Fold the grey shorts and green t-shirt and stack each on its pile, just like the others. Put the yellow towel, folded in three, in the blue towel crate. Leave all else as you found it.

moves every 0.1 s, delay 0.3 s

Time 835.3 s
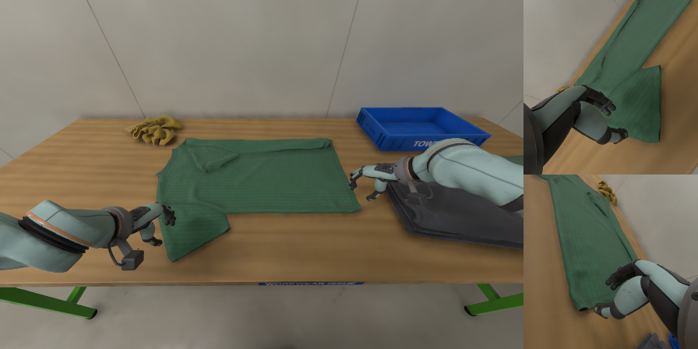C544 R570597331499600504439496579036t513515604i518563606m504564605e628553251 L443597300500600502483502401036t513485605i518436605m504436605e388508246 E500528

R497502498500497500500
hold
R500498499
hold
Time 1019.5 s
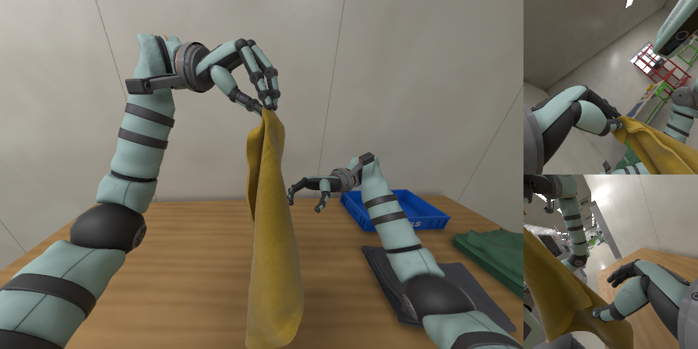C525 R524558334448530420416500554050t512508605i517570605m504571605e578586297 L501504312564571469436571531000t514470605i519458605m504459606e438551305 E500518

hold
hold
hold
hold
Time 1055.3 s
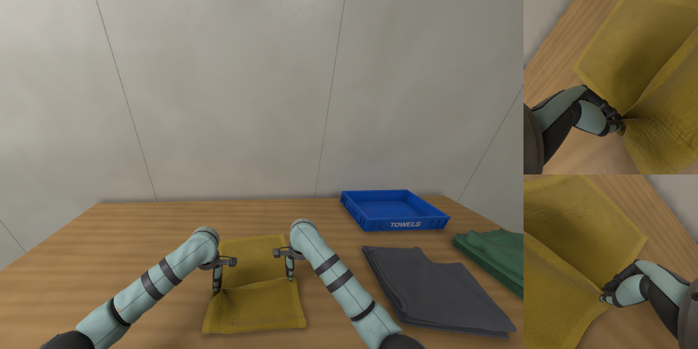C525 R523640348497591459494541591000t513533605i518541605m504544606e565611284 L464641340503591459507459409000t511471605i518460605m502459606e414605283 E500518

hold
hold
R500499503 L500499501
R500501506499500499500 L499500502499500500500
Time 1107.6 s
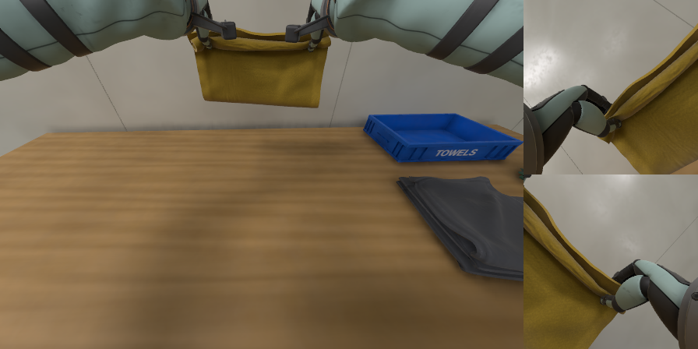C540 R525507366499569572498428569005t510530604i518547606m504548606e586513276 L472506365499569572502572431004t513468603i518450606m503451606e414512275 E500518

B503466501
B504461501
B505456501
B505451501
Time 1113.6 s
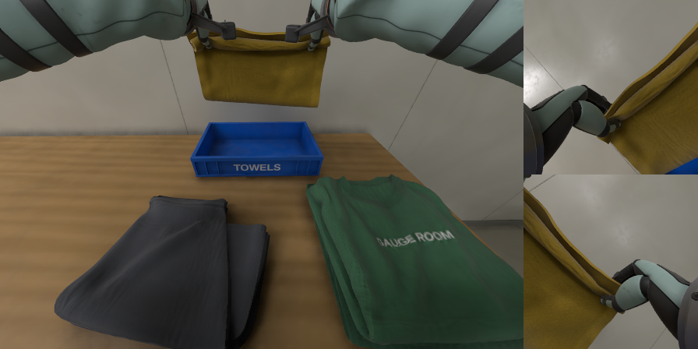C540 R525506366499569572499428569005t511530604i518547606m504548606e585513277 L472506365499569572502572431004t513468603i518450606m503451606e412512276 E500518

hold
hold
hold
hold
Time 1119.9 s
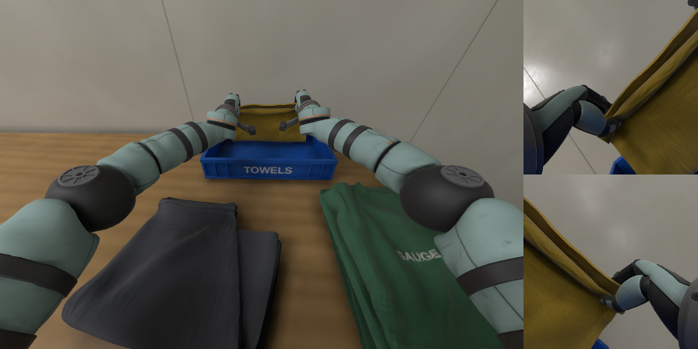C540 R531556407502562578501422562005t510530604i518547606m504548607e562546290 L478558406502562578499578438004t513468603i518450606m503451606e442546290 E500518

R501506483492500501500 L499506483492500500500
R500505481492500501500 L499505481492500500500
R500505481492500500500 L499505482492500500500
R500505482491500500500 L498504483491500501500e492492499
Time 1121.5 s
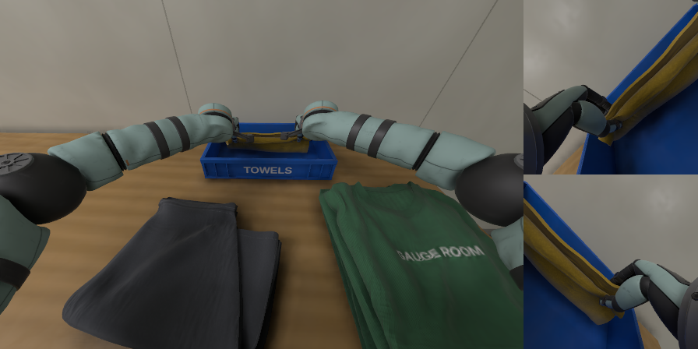C540 R530573385501592539502461592005t510528605i518545606m504546606e577539287 L477574385501592539498539408005t513470604i517452605m503452605e427539289 E500518

R500508491492500500500 L499508491492500500500
R500508492493500501500m500489495 L500507492493500501500
R500507493494500500500 L500505493494499501500
R500505494495500500500i498480490m501489495 L499504494495499500500
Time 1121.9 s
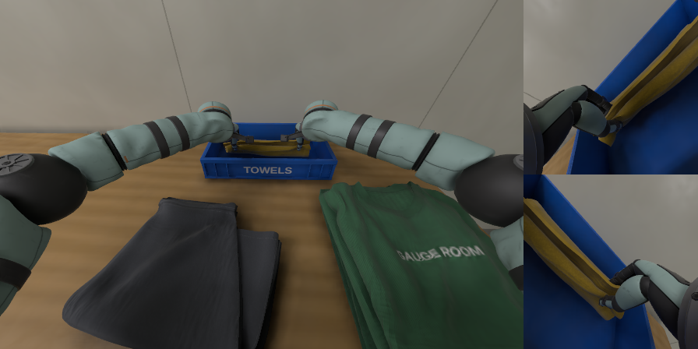C540 R530579381501597525502475597005t510527605i518544605m504546605e576539287 L477579381501597525498525403005t513470604i517453605m504453605e428540289 E500518

R500504495496500500500t506534484i498479490 L500503495496500500500
R500502496 L500501497
hold
hold
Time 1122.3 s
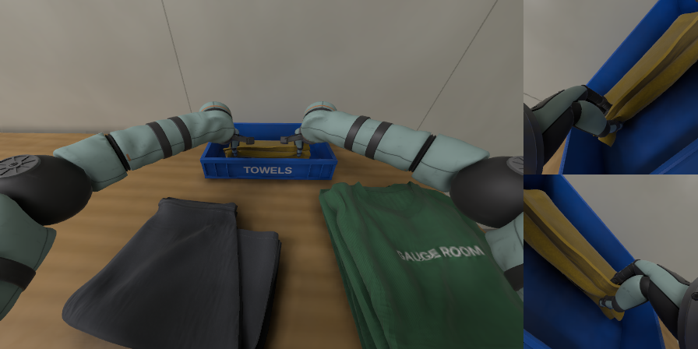C540 R530583378500599516502484599005t510527605i518544605m502544605e576540288 L477583378501599516498516401005t513471604i517453605m504454605e429541289 E500518

hold
Rm502489495
L499498498
L499498497
hold
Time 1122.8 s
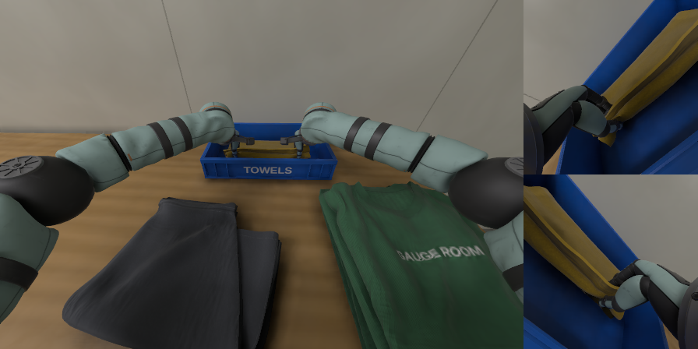C540 R530584377500599514502486599005t510526605i518542605m503544605e575541288 L477584378500599514498514401005t513471604i517453605m504454605e429541289 E500518

L499498498
Le505500501
hold
Rt506535484m496490494 Lt503471486i499519491
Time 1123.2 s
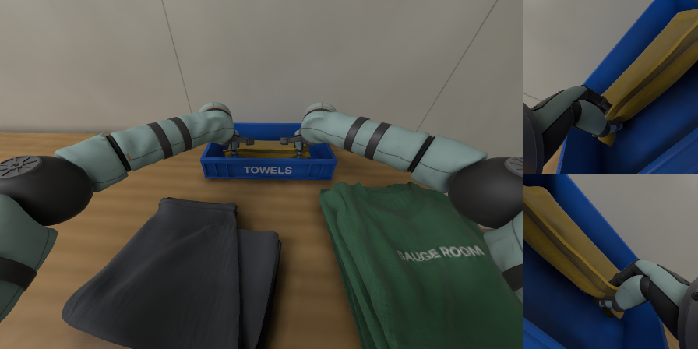C540 R530584377500599514502486599005t511526605i518542605m508544606e575541288 L477584377500599514498514401005t513471604i517453605m504454605e429541289 E500518

R500498497499500500500t504524491i499491495m496497497 L499499497499500500500t502481493i499510496m500502498
R500499497t503501499i500511501m498512500 L499499497498500500500t500502499i500492500m500488500
R501499496498500500500t502485499i500520500m501522500 L499499496498500500500t500517500i500483500m500480500
R501499496497500500500t502481500i499522500 L500500495498500500500t500521500i501480500
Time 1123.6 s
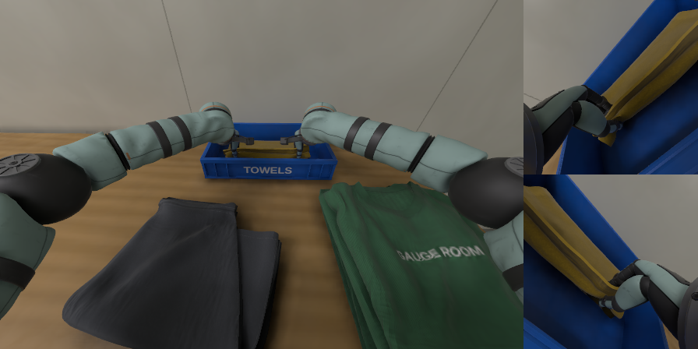C540 R530584377500599514502486599005t510526605i518542605m506544606e575541288 L477584377500599514498514401005t513471604i517453605m504454605e429540289 E500518

R500499496t501482499i499520498m500515499 L500500495498500500500t500519500i501482500m500487500
R500500495498499500500t500493499i500510499 L500499496498500500500t500508500i500492500m500494500
R500500495497499500500i500503500m500503500 L500499496498500500500t500501500i500498500
R500499495t500501500 L501499495498500500500
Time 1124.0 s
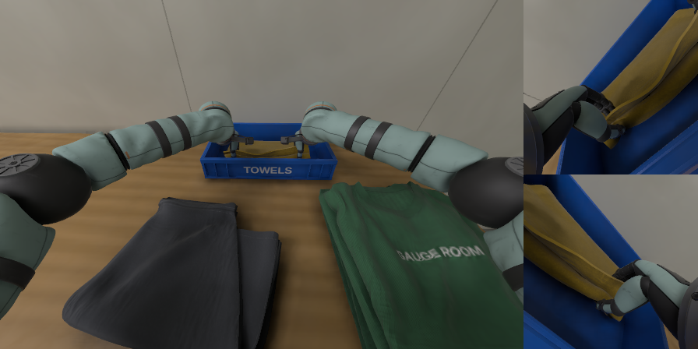C540 R530584377500599511502489599032t512516605i518560606m504562606e575541288 L477584376500599512498512401032t513483605i517439605m503437605e429540289 E500518

R500499496499500500500t500501500 L500499496498500500500
R500499497498500500500 L500499497498500500500
L500499497
R500498498
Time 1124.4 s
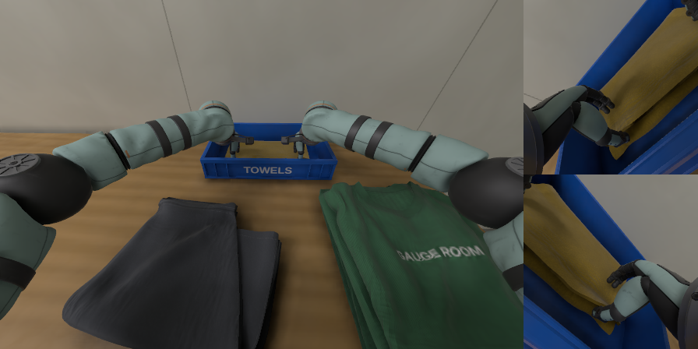C540 R530585375500600508502492600048t513509604i518569605m504569605e576541288 L477585375500600508498508400047t513491605i518431605m503431605e429540289 E500518

hold
hold
hold
hold
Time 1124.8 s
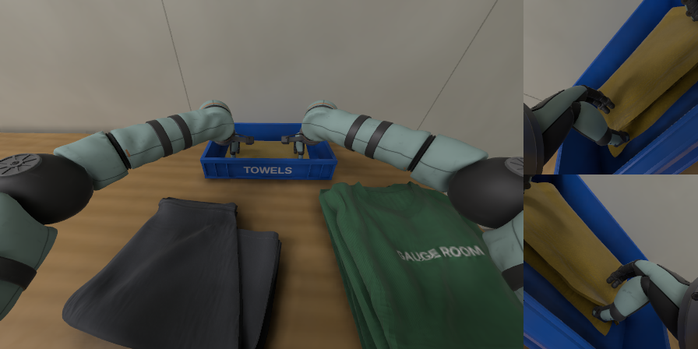C540 R530585375500600506502494600047t513510604i518569606m504569605e575541288 L477585375500600506498506400046t513490605i518431605m503431605e429540289 E500518

hold
R500492498 L500492498
R499486498 L500486498
R499481497501500500500 L500481498
R500478497 L500477498
R500475497 L500475497501500500500
R500472497501501500500e494488499 L500473497
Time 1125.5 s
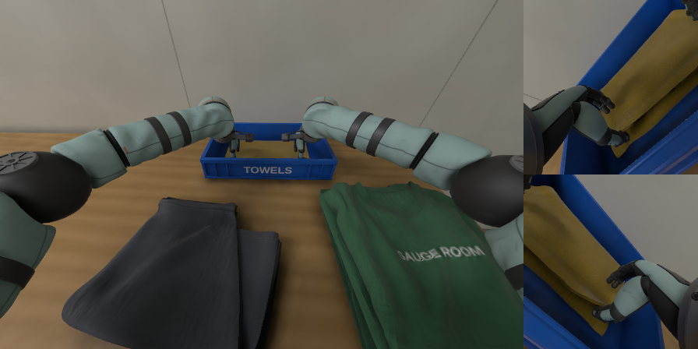C540 R530582375500600506502494600047t513510604i518569606m504569605e575539288 L477582375500600506498506400046t513490605i518431605m503431605e429539289 E500518

R501471496e496487498 L499471496501500500500
R502471494502500500500e499489498 L498471495502500500500
R502473492e501491498 L497472495
R503472491502500500500e503491497 L496472494502500500500
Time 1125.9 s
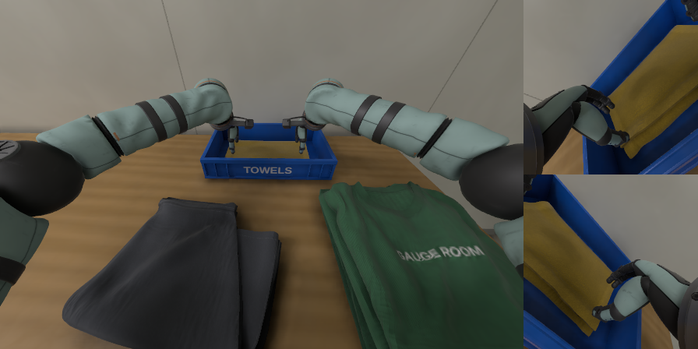C540 R530572374500600508502492600047t513510604i518569606m504569605e575534287 L477572374500600507498507400046t513490605i518431605m503431605e430534288 E500518

R503473491503500500500e504490496 L496474492503500500500
R503473490504500500500 L496473491504499500500
R504474488504500500500 L496473489504500500500
R505475488504500500500 L495475488504500500500
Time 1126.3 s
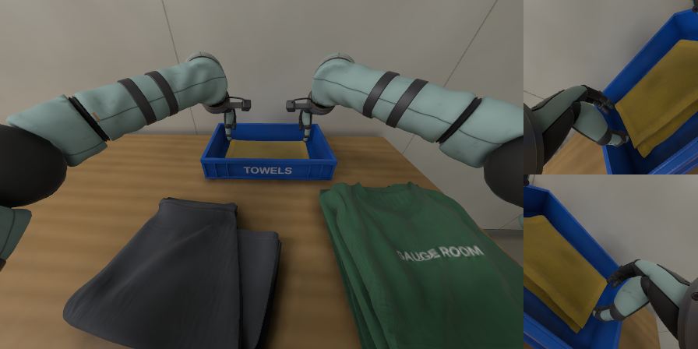C540 R531560372500599510502490599047t513510604i518569606m504569605e577529285 L476560373500600510498510401046t513490605i518431605m503431605e428529287 E500518

R504477488504500500500 L495477488504500500500
R503480488503500500500 L496480488503500500500
R503483489502500499500 L496483489503500500500e494493496
R503486491502500500500 L497487491e495493496
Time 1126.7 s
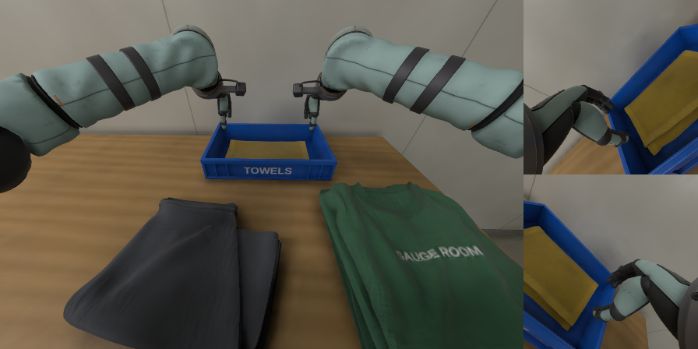C540 R533549368500599517502483599047t513510604i518569606m504569605e582523282 L474549369500599516498516401046t513490605i518431605m503431605e423524284 E500518

R502492495 L498492494501500500500
hold
R500498499
hold
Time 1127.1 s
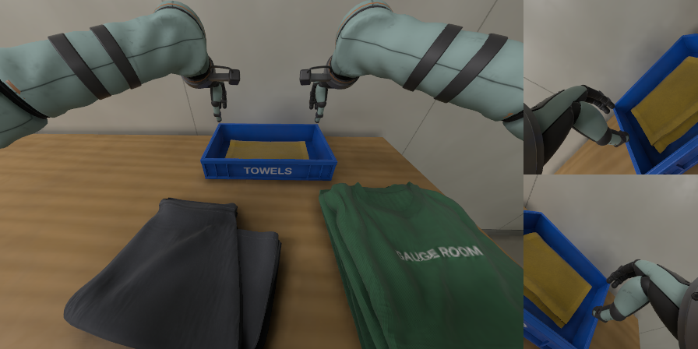C540 R535542364500598521502479598047t513510604i518569606m504569605e586520279 L472542365500598521498521402046t513490605i518431605m503431605e419519281 E500518

hold
hold
R500498499
hold
hold
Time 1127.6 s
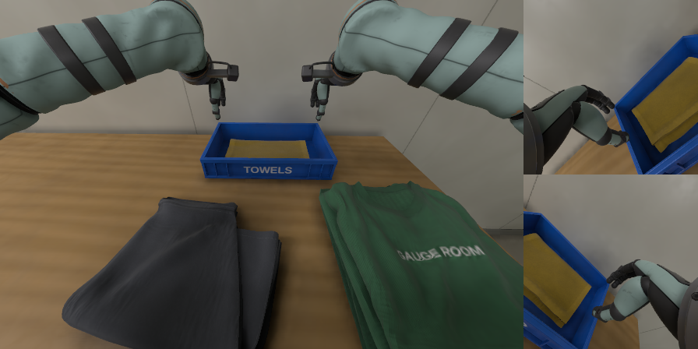C540 R535541363500598521502479598047t513510604i518569606m504569605e586520279 L472541365500598521498521402046t513490605i518431605m503431605e419519281 E500518

hold
R502495494501500500500t500495500i500506500m500506500 L498495494t500506500i500495500m500495500
R504491489t500489500i500511500m500511500 L495491489501500500500t500511500i500489500m500489500
R506488485501500499500t500484500i500516500m500516500 L493488485t500516500i500485500m500484500
R507487482502500499500t500485499i500512499m500516500 L492487483501500500500t500516499i500488500m500484500
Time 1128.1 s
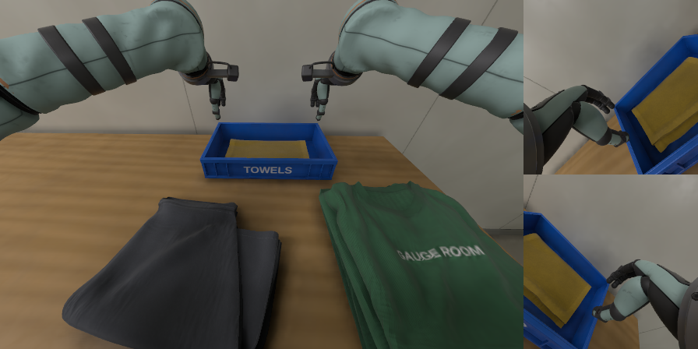C540 R535541363500598521502479598047t513510604i518569606m504569605e586520279 L472541365500598521498521402046t513490605i518431605m503431605e419519281 E500518

R508486480t500490499i500509498 L490486481502500499500i500493499
R509485479501500500500t500495499 L489486479i500495499
R510485477502500500500m500501500 L489486477501500500500
R510486477 L489485477502500500500
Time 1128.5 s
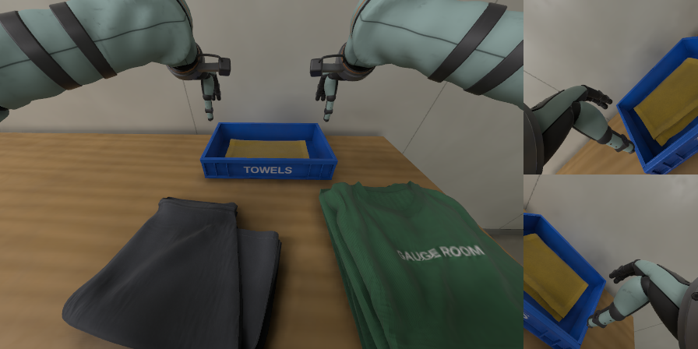C540 R537537358501597523502477597078t512495604i518585606m503585606e591518276 L469537359500597523498523403078t513506605i518416606m503415606e414516278 E500518

R511487477501500500500e513492486 L489486477
R511488477501500500500e514495486 L488488477501500500500
R510488476501500500500e513497487 L488488477
R510489476501500499500 L488490477501500500500
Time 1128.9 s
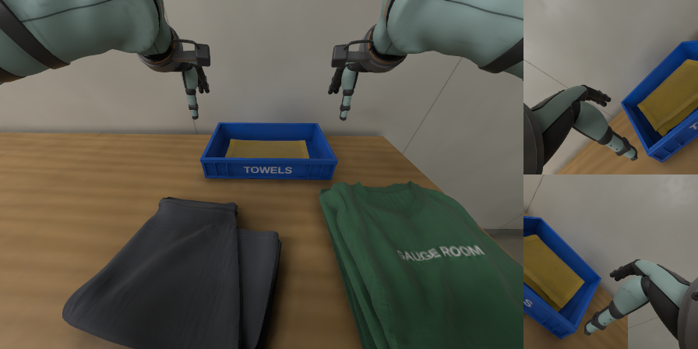C540 R542531349501597526502474597081t512490603i518586605m503590605e598515270 L464531350501597526498526403081t513510603i518411604m503411605e405514272 E500518

R511489476502500500500 L488490477502500500500
R511491476 L488490477
R510491477501500500500 L489490478501500500500
R509492480 L490492480
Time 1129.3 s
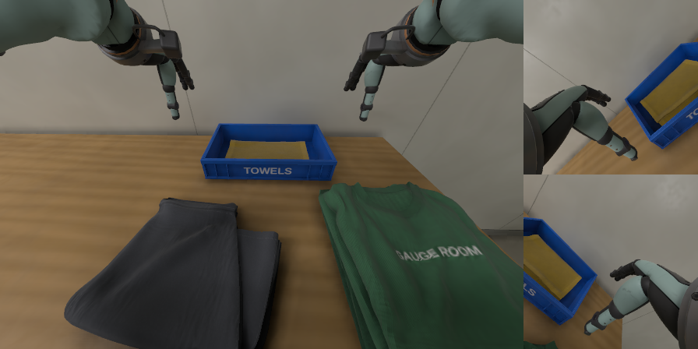C540 R546527339501596528502472596081t512490603i518586605m503590606e605513263 L459528341501596528498528404081t513511603i518411604m503411605e398512266 E500518

R508494484501500499500 L492494483501500500500
R506495487 L494496487
R503497492 L497497493
hold
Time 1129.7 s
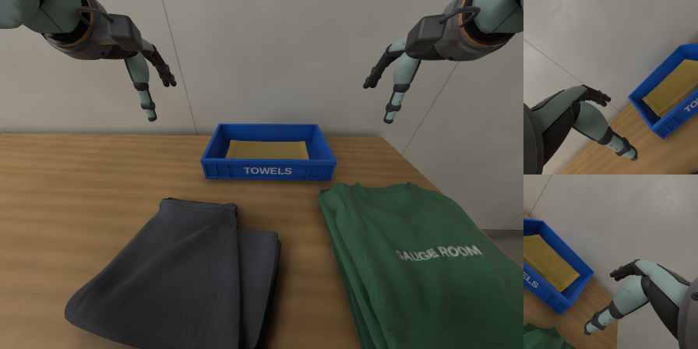C540 R551524330501595531502469595081t512490603i518586605m503590606e611513256 L454524332501595530498530405081t513511603i518411604m503411605e392512259 E500518

L500499499
hold
hold
hold
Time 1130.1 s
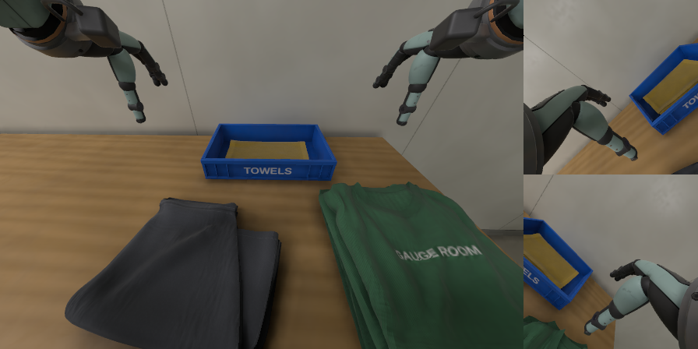C540 R553523326501595531502469595081t512490603i518586605m503590606e613513253 L453523328501595531498531405081t513511603i518411604m503411605e390512257 E500518

hold
hold
hold
hold
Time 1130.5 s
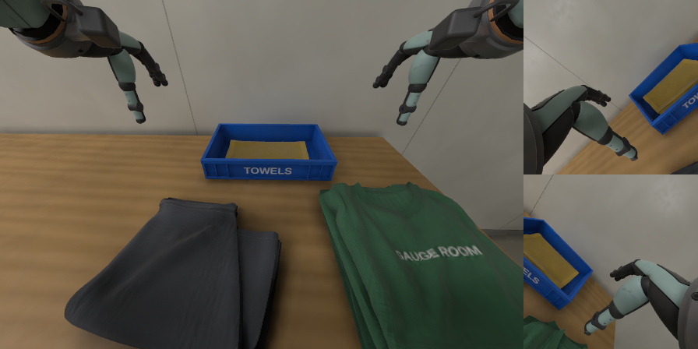C540 R553523326501595531502469595081t512490603i518586605m503590606e613513253 L453523328501595531498531405081t513511603i518411604m503411605e390512257 E500518

hold
hold
hold
hold
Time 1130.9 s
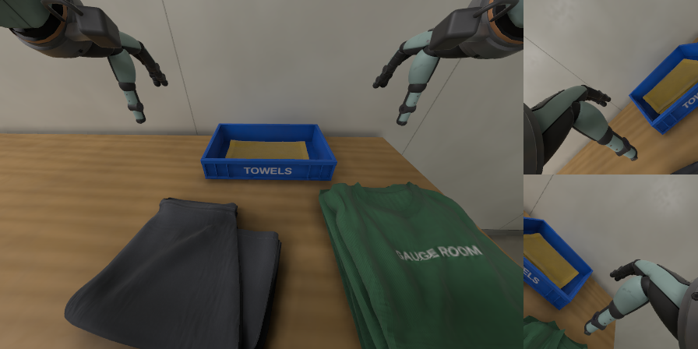C540 R553523326501595531502469595081t512490603i518586605m503590606e613513253 L453523328501595531498531405081t513511603i518411604m503411605e390512257 E500518

hold
hold
hold
hold
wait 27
done
